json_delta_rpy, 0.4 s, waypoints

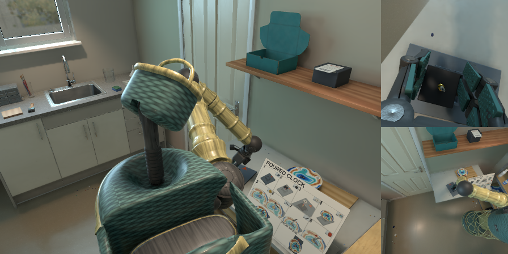R 512 -570 105, 48 22 -85, 40 -92 -1, 54. Base. Camera -514 150 1060, 79 -36 -49, -44 -90 -4

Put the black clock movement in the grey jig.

{"arm": {"position": {"x": 7.7, "y": -12.1, "z": -3.9}, "rotation": {"roll": -0.1, "pitch": 0.0, "yaw": 0.0}, "grip": 0.45}}
